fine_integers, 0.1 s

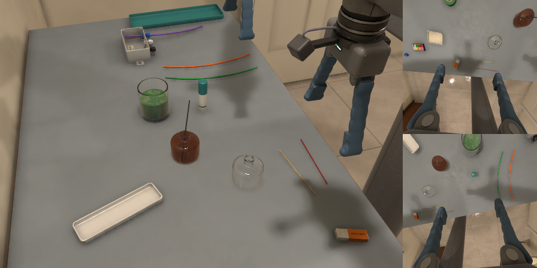R 419 -257 278, 0 0 -100, -13 -99 0, 124. L 403 102 268, 0 0 -100, -13 -99 0, 124. Camera 764 483 689, -24 -69 -69, -94 33 0
41900,-25669,27767,-31347,2081,1,12400,40327,10164,26784,31339,-2043,-8,12400

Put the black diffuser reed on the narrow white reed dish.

41900,-25669,27767,-31347,2081,1,12400,40327,10164,26784,31339,-2043,-8,8400
